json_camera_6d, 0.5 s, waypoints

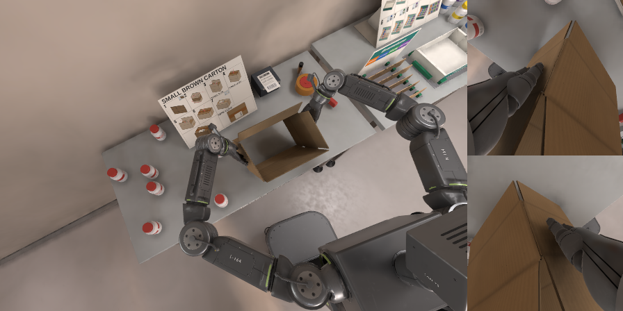R 249 -140 890, -80 58 13, 40 37 84, 26, tips 47 87 63, 22 120 82, 4 131 83, -15 124 80, -33 103 72. L 64 -44 872, 90 -32 30, 5 -60 -80, 26, tips 46 -87 63, 22 -121 80, 5 -129 85, -15 -120 82, -34 -105 70. Base. Camera 1061, -8 -32 -95
{"right": {"position": [0.249, -0.140, 0.890], "rotation": [-0.441, -0.727, 0.527, 0.399, 0.367, 0.840], "gripper": 0.026, "thumb": [0.047, 0.087, 0.063], "index": [0.022, 0.120, 0.082], "middle": [0.004, 0.131, 0.083], "ring": [-0.015, 0.124, 0.080], "little": [-0.033, 0.103, 0.072]}, "left": {"position": [0.064, -0.044, 0.872], "rotation": [-0.433, -0.737, 0.519, 0.054, -0.596, -0.801], "gripper": 0.026, "thumb": [0.046, -0.087, 0.063], "index": [0.022, -0.121, 0.080], "middle": [0.005, -0.129, 0.085], "ring": [-0.015, -0.120, 0.082], "little": [-0.034, -0.105, 0.070]}, "base": [0.000, 0.000, 0.000]}

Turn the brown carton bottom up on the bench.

{"right": {"position": [0.242, -0.145, 0.918], "rotation": [-0.411, -0.681, 0.606, 0.430, 0.442, 0.787], "gripper": 0.022, "thumb": [0.046, 0.087, 0.062], "index": [0.023, 0.118, 0.084], "middle": [0.003, 0.125, 0.090], "ring": [-0.015, 0.122, 0.082], "little": [-0.033, 0.103, 0.072]}, "left": {"position": [0.060, -0.046, 0.902], "rotation": [-0.417, -0.679, 0.604, -0.002, -0.664, -0.748], "gripper": 0.022, "thumb": [0.046, -0.087, 0.063], "index": [0.023, -0.120, 0.082], "middle": [0.003, -0.124, 0.091], "ring": [-0.014, -0.119, 0.083], "little": [-0.034, -0.104, 0.071]}, "base": [0.000, 0.000, 0.000]}
